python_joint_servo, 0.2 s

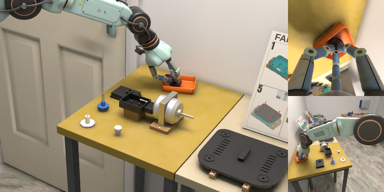R joints -60 63 45 -11 36 2, 384 712 889, 26 45 -86, 39 76 52, 8, tips 0 -12 145, 10 6 146, -11 6 146. Torso joints 254. Camera 1320 -379 1650, -60 62 -50, 70 71 3
arm.servo_j([-1.049, 1.106, 0.786, -0.190, 0.631, 0.039])
arm.gripper.move(0.008)
arm.move_thumb(0.000, -0.012, 0.145)
arm.move_index(0.010, 0.006, 0.146)
arm.move_middle(-0.011, 0.006, 0.146)
torso.move(0.254)

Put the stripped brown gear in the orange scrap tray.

arm.servo_j([-1.048, 1.116, 0.774, -0.188, 0.642, 0.037])
arm.move_thumb(0.000, -0.013, 0.145)
arm.move_index(0.012, 0.007, 0.146)
arm.move_middle(-0.012, 0.007, 0.146)
